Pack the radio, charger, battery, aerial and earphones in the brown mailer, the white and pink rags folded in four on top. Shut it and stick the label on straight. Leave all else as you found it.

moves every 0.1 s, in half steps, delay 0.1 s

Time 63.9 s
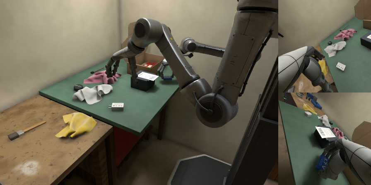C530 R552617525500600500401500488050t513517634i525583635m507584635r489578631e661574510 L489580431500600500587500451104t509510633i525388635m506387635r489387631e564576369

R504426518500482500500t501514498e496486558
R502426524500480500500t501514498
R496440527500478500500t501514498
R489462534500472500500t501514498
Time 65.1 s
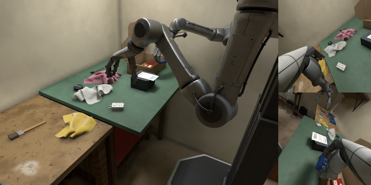C530 R544600544500600500418500443050t513517634i525583635m507584635r489578631e648560545 L489580431500600500587500451104t509510633i525388635m506387635r489387631e564576369

Rt501514498
R501498499t501514498
Rt501514498
Rt501514498e496506493
Rt501514498e486524466
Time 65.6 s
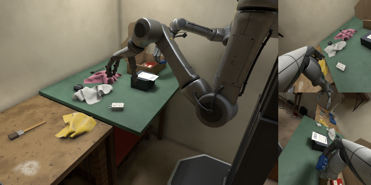C530 R544601544500600500418500443050t513517634i525583635m507584635r489578631e648560545 L489580431500600500587500451104t509510633i525388635m506387635r489387631e564576369

R501498499t501514498e474540438
Rt501514498e465544427
Rt501514498e458542425
Rt501514498e453536425
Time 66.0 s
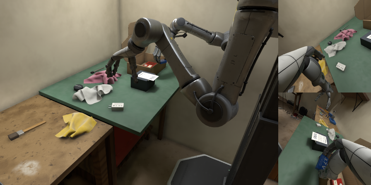C530 R544600544499600499418499443050t513517634i525583635m507584635r489578631e644567534 L489580431500600500587500451104t509510633i525388635m506387635r489387631e565575369

Rt501514498e449530427
Rt500514498e450522437
Rt500514498
Rt500514498
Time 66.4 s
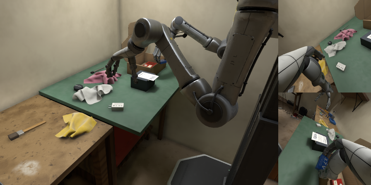C530 R544601544499600499418499443050t513517634i525583635m507584635r489578631e634574518 L489580431500600500587500451104t509510633i525388635m506387635r489387631e564576369

Rt500514498
Rt500514498
Rt500514498
R500498500500498500500t500514498
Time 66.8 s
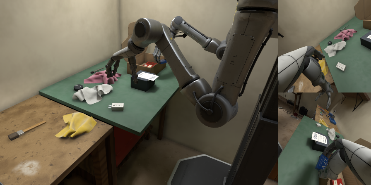C530 R544601544500600500418500443050t513517634i525583635m507584635r489578631e633574518 L489580431500600500587500451104t509510633i525388635m506387635r489387631e564576369

R496498507500494500500t500514498
R492498517500490500500t500514498
R486500526500486500500t500514498
R480500534500482500500t500514498e465482538
